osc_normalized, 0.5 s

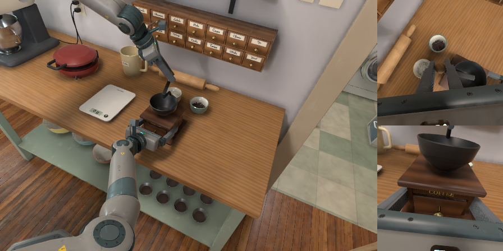R 705 298 919, 68 66 -31, 69 -72 0, 124. L 768 382 1091, 53 -8 -84, -15 -99 0, 26. Camera 536 -337 1606, 29 62 -72, 94 -34 8

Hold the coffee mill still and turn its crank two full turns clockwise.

[0.003, -0.005, -0.001, 0.000, 0.000, -0.001, -0.78, 0.108, -0.548, 0.001, 0.000, 0.000, -0.001, 0.64]
